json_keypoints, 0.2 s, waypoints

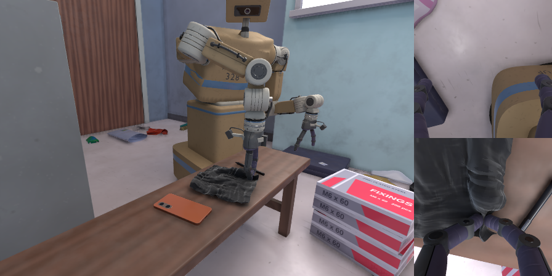R 532 -290 335, 0 0 -100, -50 87 0, 0, tips 0 -7 146, 0 8 146. L 341 280 272, -6 0 -100, 0 -100 0, 126, tips 0 75 146, 0 -74 147. Camera 980 -738 646, -81 51 -29, 53 85 1
{"right": {"points": [531.6, -290.4, 455.4, 536.9, -299.1, 335.4, 526.9, -281.8, 335.4], "thumb": [0.0, -7.4, 146.1], "index": [0.0, 8.4, 146.5]}, "left": {"points": [348.2, 280.0, 391.6, 341.3, 206.8, 271.9, 341.3, 352.9, 271.7], "thumb": [0.0, 74.6, 146.0], "index": [0.0, -74.1, 146.5]}}

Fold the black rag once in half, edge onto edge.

{"right": {"points": [531.5, -290.8, 475.4, 537.1, -299.5, 355.4, 526.8, -281.5, 355.4], "thumb": [0.0, 17.7, 131.5], "index": [0.0, -25.7, 124.5]}, "left": {"points": [347.9, 279.8, 392.0, 341.4, 206.6, 272.2, 341.4, 352.7, 272.1]}}
